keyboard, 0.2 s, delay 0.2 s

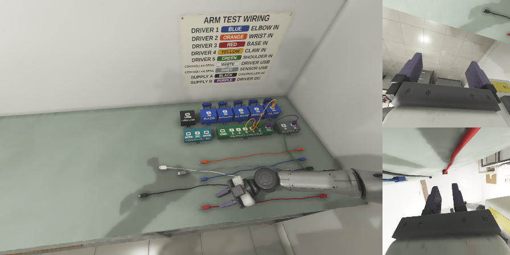R 112 599 129, -84 47 -26, 29 0 -96, 26. L -386 254 10, 0 100 0, 98 0 17, 94. Base. Head -10 52. Camera 1472, 0 79 62, 100 0 0

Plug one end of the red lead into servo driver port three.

R> a5 s2
